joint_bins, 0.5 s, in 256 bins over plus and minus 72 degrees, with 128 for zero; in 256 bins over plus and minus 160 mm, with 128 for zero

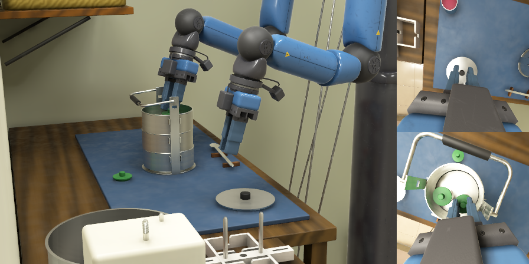R joints -22 4 107 3 -90 -7, 492 -34 167, 30 17 -94, 50 -87 0, 21. L joints 16 -3 112 4 -95 -15, 454 304 145, 26 0 -97, 0 -100 0, 20. Torso joints 843. Base. Camera 905 1519 523, -29 -92 -26, -95 30 -1

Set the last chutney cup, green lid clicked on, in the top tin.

128 129 133 128 122 128 55 124 129 123 130 134 122 88 128 128 128 128
